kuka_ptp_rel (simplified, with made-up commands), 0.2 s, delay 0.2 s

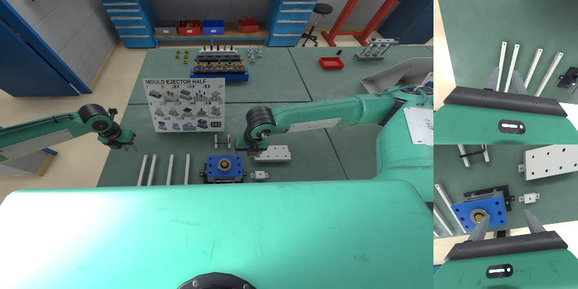R joints 76 42 -98 134 -109 84 -86, 367 -129 208, -2 1 -100, 0 -100 -1, 80. L joints 66 76 -89 123 73 -75 49, 425 373 174, -1 -1 -100, -1 -100 1, 30. Torso joints 823. Base. Head -2 61. Camera 121 -1 746, 48 -1 -88, -3 -100 0

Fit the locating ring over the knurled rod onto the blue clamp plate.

R: PTP_REL {A1 1.54, A2 6.57, A3 1.26, A4 0.11, A5 2.66, A6 -0.02, A7 -6.75}
L: PTP_REL {A1 0.01, A2 -0.06, A3 0.00, A4 -0.07, A5 0.02, A6 -0.02, A7 -0.01}
